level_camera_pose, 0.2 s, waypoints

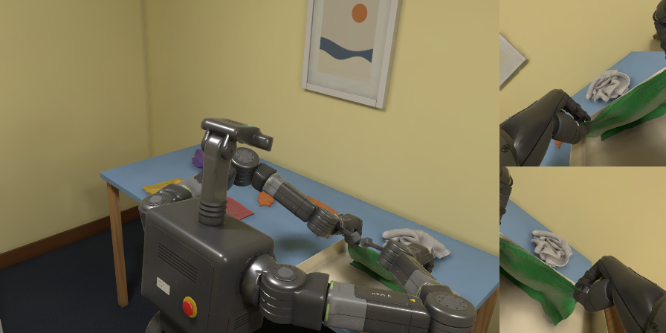R 514 828 1175, 29 91 29, 65 -41 64, 0, tips 17 34 124, 22 50 125, 5 48 126, -12 47 122, -27 49 110. L 369 827 1321, 29 91 29, -65 41 -64, 1, tips 17 -35 125, 22 -52 126, 6 -50 126, -12 -47 122, -28 -49 109. Base. Camera 1721, 1 40 92, 100 -3 0
R628707544529591529565459564000t500500500i500500500m500500500r500500500l500500500 L592707580529591529435541436001t500500500i500500500m500500500r500500500l500500500 B500500500

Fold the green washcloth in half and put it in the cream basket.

R626709542529591528565460564000t502530486i496481491m500491495r500501500 L590709578528592528435540435000t502467485i496521490m499510495r500499500l500499500
